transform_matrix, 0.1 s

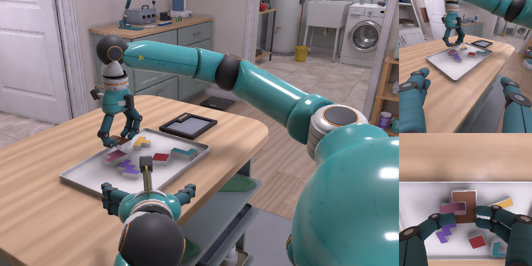R 594 -291 48, 0 -1 -100, -25 -97 1, 33, tips 0 -26 129, 12 24 131, -12 24 131. L 419 -36 96, 36 -87 -34, -93 -38 -2, 126, tips 0 75 145, 12 -74 147, -12 -74 147. Base. Camera 216 456 461, 20 -88 -43, -97 -23 1
right matrix: 0.967 -0.254 -0.002 0.594 -0.254 -0.967 -0.008 -0.291 0.000 0.008 -1.000 0.048; gripper: 0.033; thumb: 0.000 -0.026 0.129; index: 0.012 0.024 0.131; middle: -0.012 0.024 0.131
left matrix: 0.110 -0.926 0.361 0.419 -0.319 -0.377 -0.870 -0.036 0.941 -0.020 -0.337 0.096; gripper: 0.126; thumb: 0.000 0.075 0.145; index: 0.012 -0.074 0.147; middle: -0.012 -0.074 0.147
base: 0.000 0.000 0.000

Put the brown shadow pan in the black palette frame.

right matrix: 0.797 -0.604 -0.005 0.585 -0.604 -0.797 -0.006 -0.317 0.000 0.008 -1.000 0.048; gripper: 0.018; thumb: 0.000 -0.021 0.127; index: 0.012 0.020 0.129; middle: -0.012 0.020 0.129
left matrix: 0.109 -0.926 0.362 0.419 -0.319 -0.377 -0.869 -0.036 0.941 -0.020 -0.337 0.096
